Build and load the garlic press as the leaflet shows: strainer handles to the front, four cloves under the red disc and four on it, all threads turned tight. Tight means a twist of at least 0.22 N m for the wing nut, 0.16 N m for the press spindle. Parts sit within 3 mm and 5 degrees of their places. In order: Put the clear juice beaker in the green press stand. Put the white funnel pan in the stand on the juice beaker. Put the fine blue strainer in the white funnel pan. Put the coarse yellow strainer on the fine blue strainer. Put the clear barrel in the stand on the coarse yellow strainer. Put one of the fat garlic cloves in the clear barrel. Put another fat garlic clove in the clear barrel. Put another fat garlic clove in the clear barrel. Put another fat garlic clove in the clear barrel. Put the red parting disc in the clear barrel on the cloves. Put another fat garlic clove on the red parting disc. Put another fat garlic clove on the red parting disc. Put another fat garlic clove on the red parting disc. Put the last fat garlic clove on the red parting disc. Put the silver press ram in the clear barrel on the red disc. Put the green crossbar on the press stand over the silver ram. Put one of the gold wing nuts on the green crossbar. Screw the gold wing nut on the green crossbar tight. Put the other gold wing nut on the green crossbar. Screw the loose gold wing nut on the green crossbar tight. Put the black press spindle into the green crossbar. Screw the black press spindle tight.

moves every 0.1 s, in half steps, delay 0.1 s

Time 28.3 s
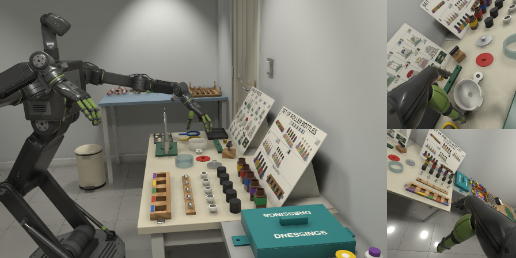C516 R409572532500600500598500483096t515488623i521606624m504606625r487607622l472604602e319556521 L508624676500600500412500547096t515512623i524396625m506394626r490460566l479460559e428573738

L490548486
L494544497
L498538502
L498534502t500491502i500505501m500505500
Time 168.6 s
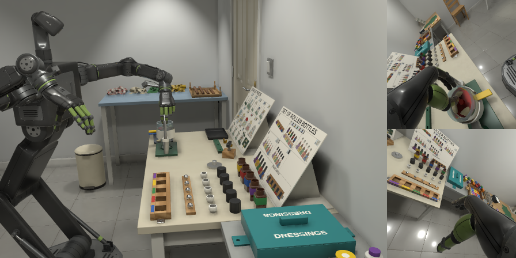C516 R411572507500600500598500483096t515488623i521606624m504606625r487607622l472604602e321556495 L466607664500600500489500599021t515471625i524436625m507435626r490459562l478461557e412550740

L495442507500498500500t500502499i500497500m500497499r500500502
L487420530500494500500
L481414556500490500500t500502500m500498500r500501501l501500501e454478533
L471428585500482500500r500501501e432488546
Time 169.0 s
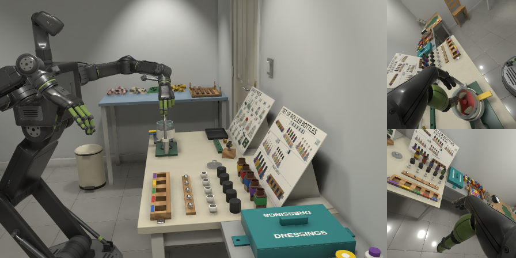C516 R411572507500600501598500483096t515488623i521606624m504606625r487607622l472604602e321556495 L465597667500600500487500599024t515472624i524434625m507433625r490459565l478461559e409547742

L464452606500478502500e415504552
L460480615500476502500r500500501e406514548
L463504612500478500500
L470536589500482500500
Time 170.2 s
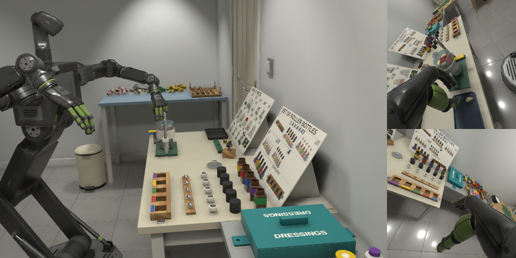C516 R411572507500600500598500483096t515488623i521606624m504606625r487607622l472604602e321556495 L453619702500600500462500592026t515473624i524433625m507433625r490460566l479461559e381553757

L498554502
L500528500
L500508500
hold
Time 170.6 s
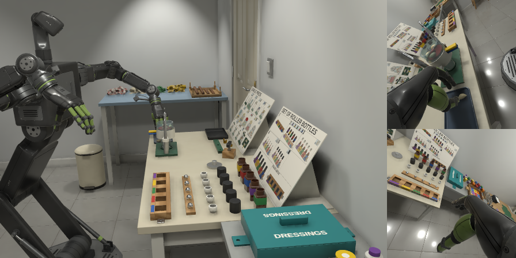C516 R411572507500600500598500483096t515488623i521606624m504606625r487607622l472604602e321556495 L453631702500600500462500592026t515473624i524433625m507433625r490460566l479461559e384554756

hold
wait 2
L500498498
hold
hold
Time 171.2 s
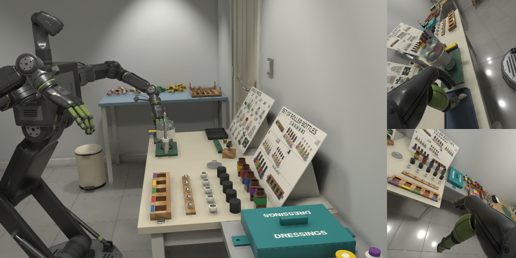C516 R411572507500600500598500483096t515488623i521606624m504606625r487607622l472604602e321556495 L453631702500600500462500592026t515473624i524433625m507433625r490460566l479461559e384554756

hold
L495522507500480500500
L492546513500462500500
L492550513500468500500
L495540507500482498500
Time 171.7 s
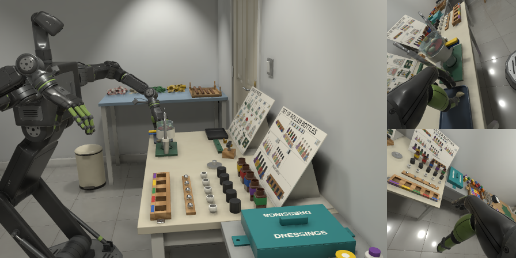C516 R411572507500600500598500483096t515488623i521606624m504606625r487607622l472604602e321556495 L453636703500600500449500586026t515473624i524433625m507433625r490460566l479461559e383555756

L497524506
L495508503500498500500
L498504502
L498506500
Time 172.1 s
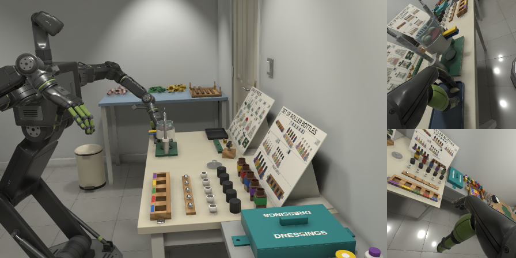C516 R411572507500600500598500483096t515488623i521606624m504606625r487607622l472604602e321556495 L452642704500600500442500582026t515473624i524433625m507433625r490460566l479461559e383555756

L500506500
L500506500t500495500i500504500m500505500
L500504500
L498502500t500495500i500504500m500505500
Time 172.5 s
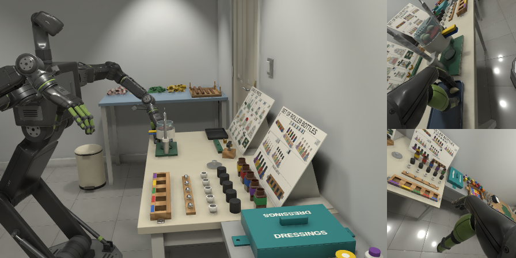C516 R411572507500600500598500483096t515488623i521606624m504606625r487607622l472604602e321556495 L452644704500600500442500581024t515472624i524434625m507434625r490460566l479461559e384556756

Lt500495500i500505500m500505500
Lt500496500m500505500
L500500502t500495500i500505500m500505500
Lt500495500i500505500m500506500
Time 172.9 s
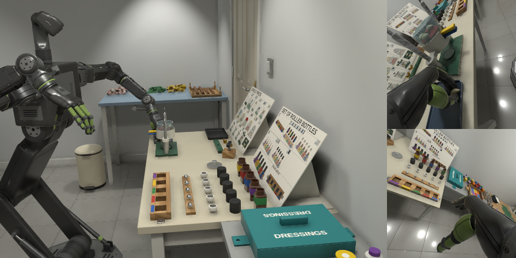C516 R411572507500600500598500483096t515488623i521606624m504606625r487607622l472604602e321556495 L452644704500600500442500582011t515466625i524440625m507441626r490460566l479461559e384556756

Lt500499500i500501500m500501500
Lt500494498i499502499m499502498r500500499
Lt501489496i499503498m499504497r500500497l500500497
Lt501487495i499505498m499506497
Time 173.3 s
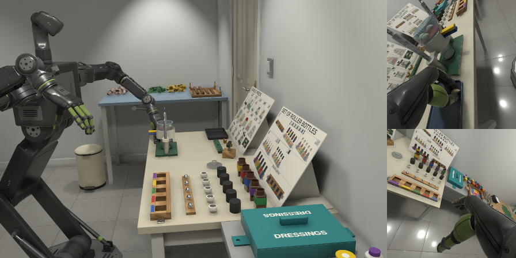C516 R411572507500600500598500483096t515488623i521606624m504606625r487607622l472604602e321556495 L452644704500600500442500582009t515466625i524441626m507442626r490460566l479461559e384556756

Lt501489496r500500497
Li499506498r500500497l501499498
Lt501489497l501499498
Lr500500497l500499498
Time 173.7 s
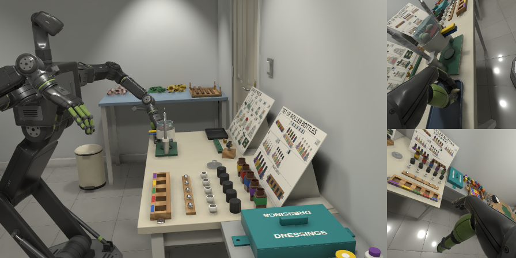C516 R411572507500600500598500483096t515488623i521606624m504606625r487607622l472604602e321556495 L452644705500600500442500582007t515464624i524441625m506443625r490460562l479460556e384556756

hold
Lr500500497l500500498
hold
Lr500499498l500499498
hold
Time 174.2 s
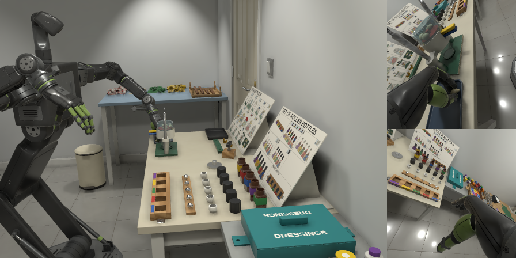C516 R411572507500600500598500483096t515488623i521606624m504606625r487607622l472604602e321556495 L452644704500600500442500582007t515464624i524441625m506443625r490460558l479459553e384556756

hold
L500476500r499499499l500500499
L500448498
L500424498
L500412498498500500500t500489496i499506498r500499499
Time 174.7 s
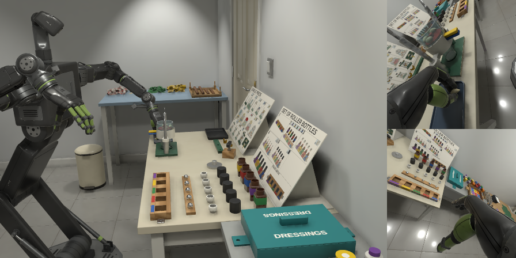C516 R411572507500600500598500483096t515488623i521606624m504606625r487607622l472604602e321556495 L452639705500600500442500582007t515464624i524441625m506443625r490458557l478458551e381555756

L500424498
L500446498
L500472498
L500490500
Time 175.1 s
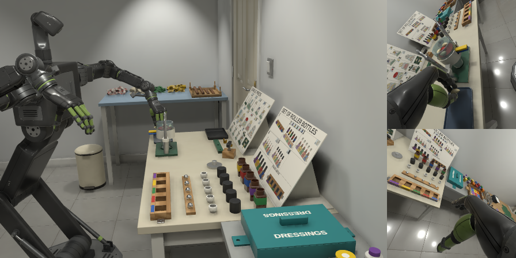C516 R411572507500600500598500483096t515488623i521606624m504606625r487607622l472604602e321556495 L452624704500600500442500581006t514464624i524442625m506443625r490458556l478458551e375553758

hold
hold
B501501500
B506506500
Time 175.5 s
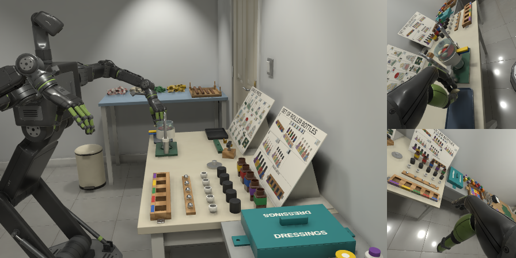C516 R411572507500600500598500483096t515488623i521606624m504606625r487607622l472604602e321556495 L452623704500600500442500581006t514464624i524442625m506443625r490458556l478458551e375553758

B514516500
B524526500
B533535499
B538541499
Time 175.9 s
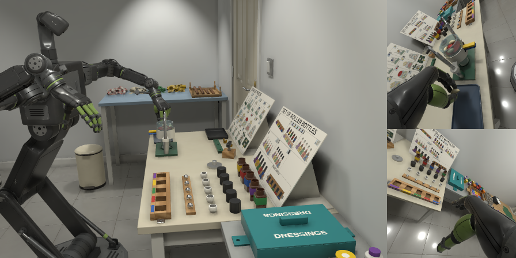C516 R419572513501600501598499482096t515488623i521606624m504606625r487607622l472604602e328556500 L460622710501600500442500581006t514464624i524442625m506443625r490458556l478458551e382553763

B540543499
B538541499
B534537499
B527530500
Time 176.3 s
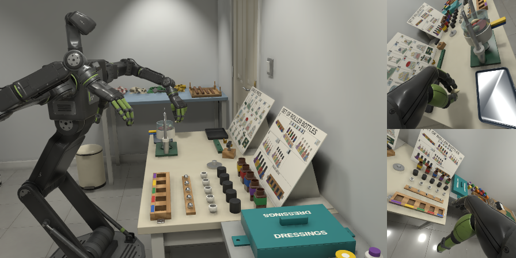C516 R440572529500600500598500482096t515488623i521606624m504606625r487607622l472604602e347556515 L482623726500600500442500582006t514464624i524442625m506443625r490458556l478458551e402553778

B518520500
B508508500
hold
hold
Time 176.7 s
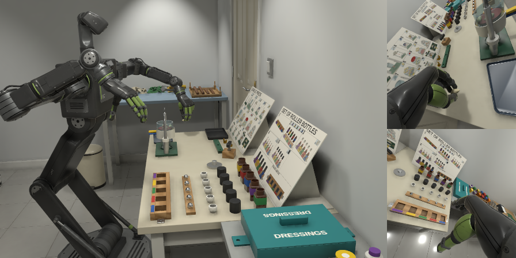C516 R448572535500600500598500482096t515488623i521606624m504606625r487607622l472604602e357556523 L489623732500600500442500582006t514464624i524442625m506443625r490458556l478458551e412553785

hold
hold
hold
hold
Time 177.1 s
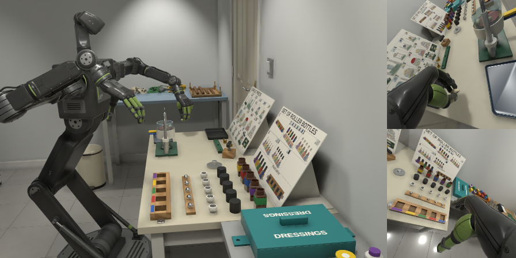C516 R446572534500600501598500482096t515488623i521606624m504606625r487607622l472604602e357556522 L488623731500600500442500582006t514464624i524442625m506443625r490458556l478458551e412553785

hold
hold
L505486470500520500500
L514476437500542500500t502489497i498507498
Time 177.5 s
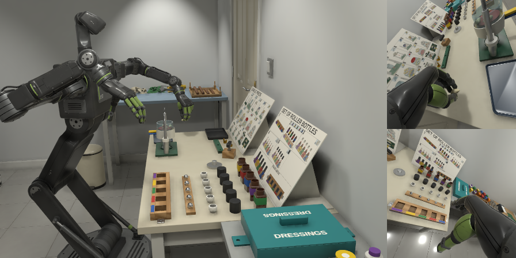C516 R447572534500600500598500482096t515488623i521606624m504606625r487607622l472604602e357556522 L488623731500600500444500583006t514464624i524442625m506443625r490458556l478458551e412553785

L522466408500562500500
L521460390500576500500
L508454382500584500500
L489452385498584500500e606490439
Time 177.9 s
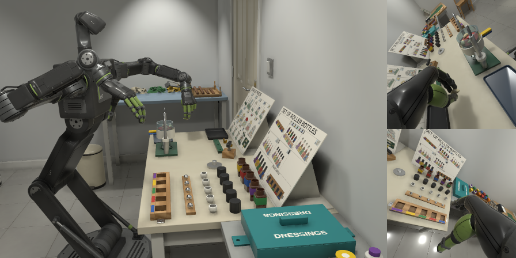C516 R447572534500600500598500482096t515488623i521606624m504606625r487607622l472604602e357556522 L492615710500600500490500600007t515464624i523442625m506443625r490458556l478458551e429554779

L464452389498582502500
L441454396500582500500
L420456403500580500500
L404456412498576502500e555482442
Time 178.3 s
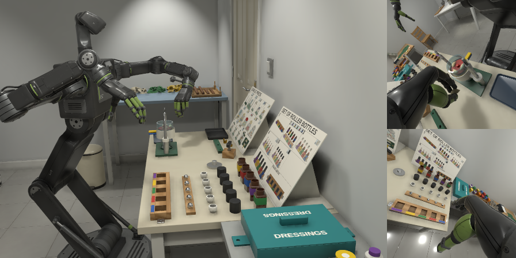C516 R447572534500600500598500482096t515488623i521606624m504606625r487607622l472604602e357556522 L483605687501600500551499586007t515464624i523442625m506443625r490458556l478458551e450552766

L399460420498570502500e552480439
L404470429500564502500e551486433
L431500451500544502500e536498449
L463526476500522500500
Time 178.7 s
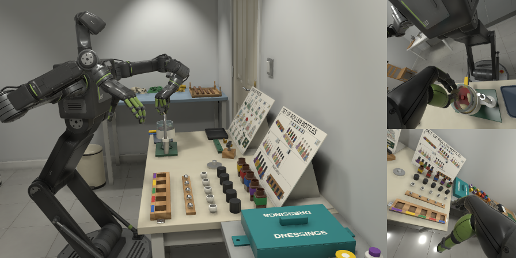C516 R447572534500600500598500482096t515488623i521606624m504606625r487607622l472604602e357556522 L463598670500600501586499550007t515464624i523442625m506443625r490458556l478458551e462548752

L484524496500508500500
hold
hold
Lt501489496m501504498
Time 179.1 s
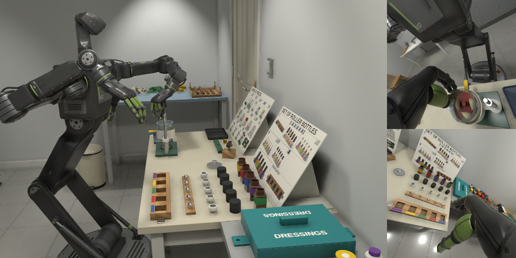C516 R447572534500600500598500482096t515488623i521606624m504606625r487607622l472604602e357556522 L460603669500600501589499545007t515464624i523442625m506443625r490458556l478458551e464549748

L500500500498502500500
L500506502498516500500
L501512506500528500500
L501518506500530500500
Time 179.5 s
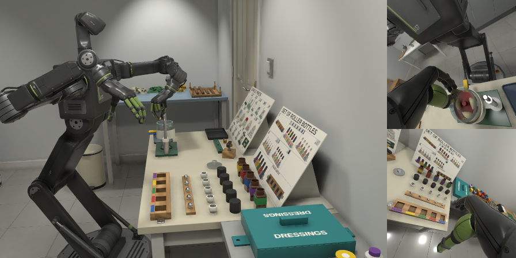C516 R447572534500600501598500482096t515488623i521606624m504606625r487607622l472604602e357556522 L460604669500600500593500537007t515464624i523442625m507443625r490458556l478458551e465550747

L499520506500524500500t500491497i499505498m499503499
L499514506t500497499i500502499m500501499
L497506504t500501500i500499500m500499500
Lt501503500i500497500m501497500
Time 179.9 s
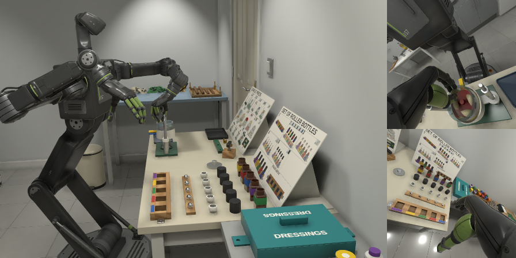C516 R447572534500600501598500482096t515488623i521606624m504606625r487607622l472604602e357556522 L460607669500600500597500525008t514465624i523442625m507442625r490458556l478458551e467552744

Lt500505500i500495500m500495500
Lt500505500i500494500m500494500r500500503l500501501
Lt500504500i500496500r500501504l501502505
Li500499500r500502507l500501504
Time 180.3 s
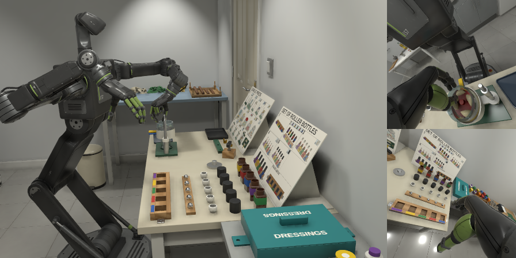C516 R447572534500600501598500482096t515488623i521606624m504606625r487607622l472604602e357556522 L460607669500600500597500525019t514470624i523436625m507437625r490458557l478459552e467553744

Lr500501504l500501503
Lm499500500r500499503l500500502
L497498504r500500502
Lr500500502l501500502
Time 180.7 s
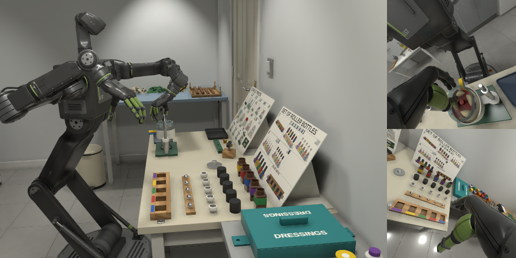C516 R447572534500600501598500482096t515488623i521606624m504606625r487607622l472604602e357556522 L460607669500600500597500525021t515471624i523436625m506435625r490459563l478460556e467553744

hold
Lr500500502l500500502
Ll500500502
L498480502r500501501
L500450502
L507422497500496500500e501462496
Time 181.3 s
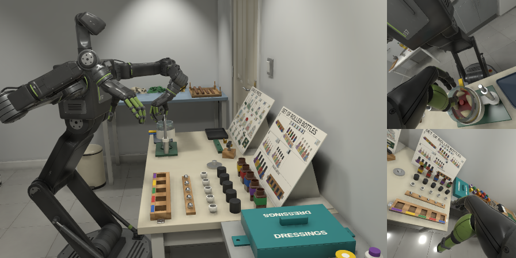C516 R447572534500600501598500482096t515488623i521606624m504606625r487607622l472604602e357556522 L460606670500600500597500525021t515471624i523436625m506435625r490459566l478461559e467552744

L516402486500484500500e501452492
L537412469500464500500t500507500i500493500m500493500e502456488
L564446449500440500500e505470483
L583488436500424500500e510490477
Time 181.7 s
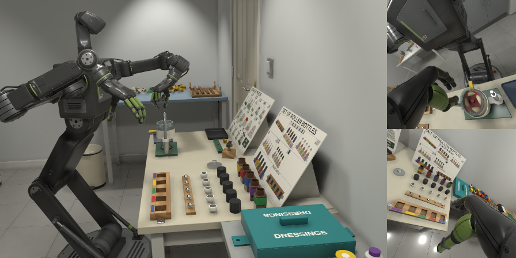C516 R447572534500600500598500482096t515488623i521606624m504606625r487607622l472604602e357556522 L464588666500600500593499537023t515472624i523435625m506434625r490460566l478461559e467543743

L588520430500418500500e512502476
L590542431500416500500e512504474
L590548431500416498500
L590548431501414496500
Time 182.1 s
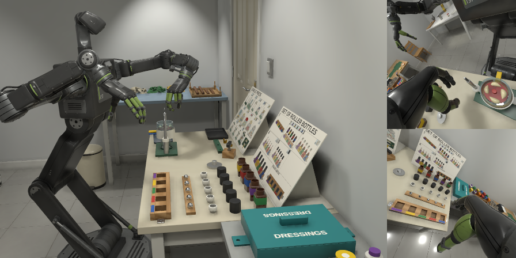C516 R447572534500600500598500482096t515488623i521606624m504606625r487607622l472604602e357556522 L483590651499600501556500583034t514478624i523429625m506428625r490460566l478461559e469542737

L588548430500414498500e515494452
L588546430498416498500e516482438
L588546428499416496500
L588548428499416496500
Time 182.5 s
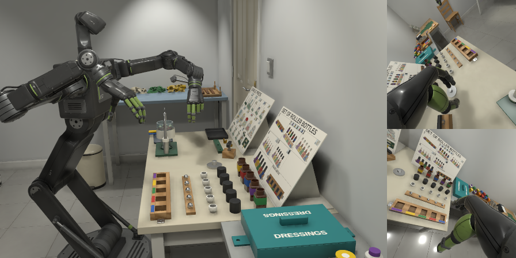C516 R447572534500600500598500482096t515488623i521606624m504606625r487607622l472604602e357556522 L502600635498600501496499600034t514478624i523429625m506428625r490460566l478461559e473540726

L588546428501416496500
L578554437501424496500e505516387
L563570447499438496500e504560408
L542580466498458498500e502578432
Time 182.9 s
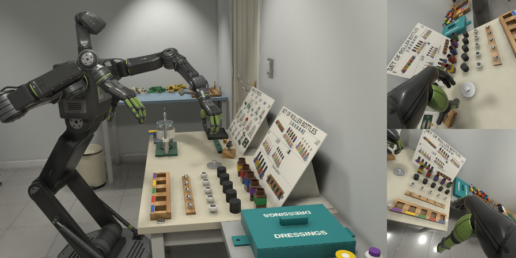C516 R447572534500600501598500482096t515488623i521606624m504606625r487607622l472604602e357556522 L521611619499600501439498579034t514478624i523429625m506428625r490460566l478461559e475539704

L521570485500478498500
L506550499
hold
L495504503
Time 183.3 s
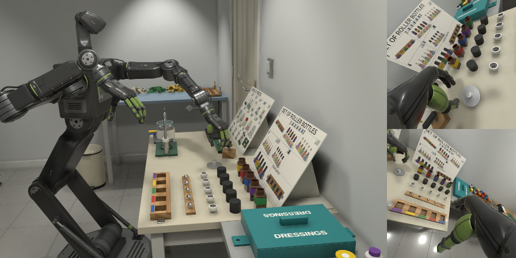C516 R447572534500600500598500482096t515488623i521606624m504606625r487607622l472604602e357556522 L527625614499600500424499565034t514478624i523429625m506428625r490460566l478461559e475551694

hold
hold
L487522494
L476546486e496538489
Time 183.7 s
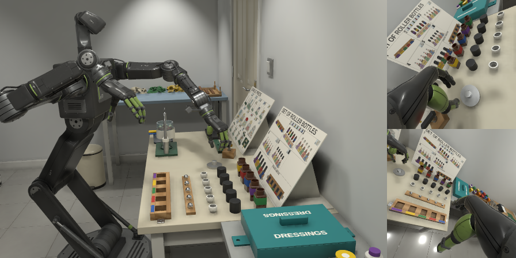C516 R447572534500600501598500482096t515488623i521606624m504606625r487607622l472604602e357556522 L527626614500600500424499565034t514478624i523429625m506428625r490460566l478461559e475552694

L477554488
L486550496
L494542499
L496538501t501495500i500504500m500505500
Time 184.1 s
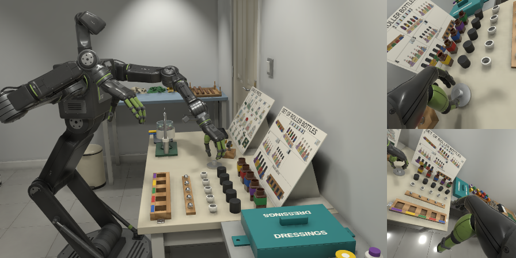C516 R447572534500600501598500482096t515488623i521606624m504606625r487607622l472604602e357556522 L523636611500600501424499565034t514478624i523429625m506428625r490460566l478461559e474559692

L497522504
L499508504t500495500i500504500m500505500
Lt500496500i500504500m500505500
L498498502t500496500i500504500m500505500
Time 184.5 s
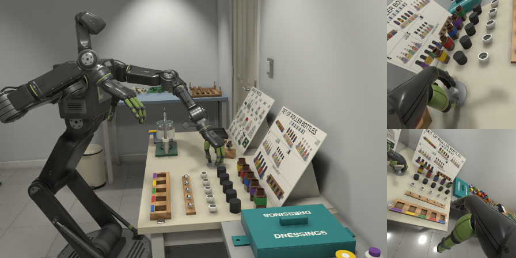C516 R447572534500600501598500482096t515488623i521606624m504606625r487607622l472604602e357556522 L523642611500600500424500565025t515473624i523433625m506433625r490460566l478461559e473563690

Lt500496500i500504500m500505500
Lt500496500i500504500m500499500
Lt500501500i500504500
Li500505500
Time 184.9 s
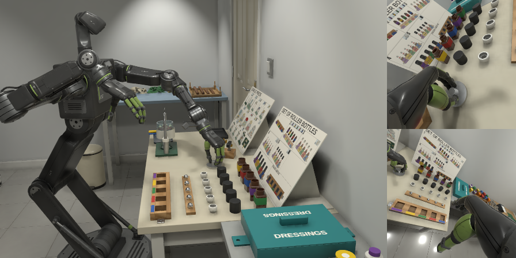C516 R447572534500600501598500482096t515488623i521606624m504606625r487607622l472604602e357556522 L523642611500600500424500565018t515469625i523438625m506436626r490460566l478461559e473563690

Lt500495499i500502499m500504499
Lt501490497i499503498m500507498r500500497l501500498
L498492502t501492498i500501499m500505499
L497468504r500500497l501500497
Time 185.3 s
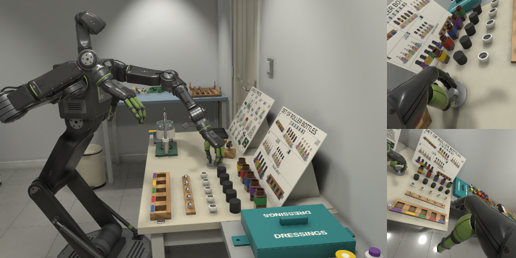C516 R447572534500600501598500482096t515488623i521606624m504606625r487607622l472604602e357556522 L523642611500600500424500565015t515469624i523439625m506437625r490460564l479460558e473563690

L495438505500502500500t500493498i500503499m500505498r500500497
L488410514500508500500t500492498i499504499r500500497l500500498e511440532
Re498500500 L474398526498516500500t500490497i499505498m500506497r500500497l500500498e510426554
L454400548498528500500t500489497m500507497r500500497l500500498e508430580
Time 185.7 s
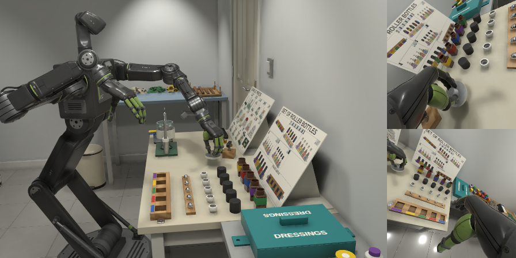C516 R447572534500600501598500482096t515488623i521606624m504606625r487607622l472604602e357556522 L521628613500600500427500568015t515468624i524439625m506437625r490460561l479460556e475556695

L437408565500540502500t501487496i499505498l500499498e501442599
L428416576500548502500r500499497l500499498e491454610
L423422579500550502500l500499498e483468609
L423426579500550502500l500499498e476478606
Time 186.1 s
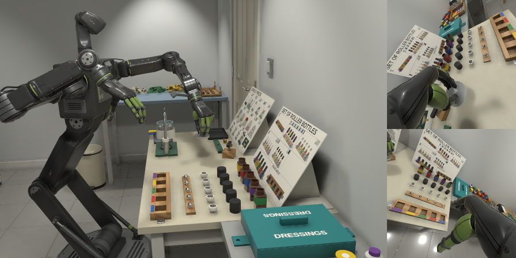C516 R447572534500600501598500482096t515488623i521606624m504606625r487607622l472604602e357556522 L508610627501600500451500587014t515468624i524440624m506438625r490460558l479459553e475542716

L423426579500552502500e471486597
L421426581500552502500i499505499m500507497r499499499l500499499
L421426581500552502500
L423426581500552502500
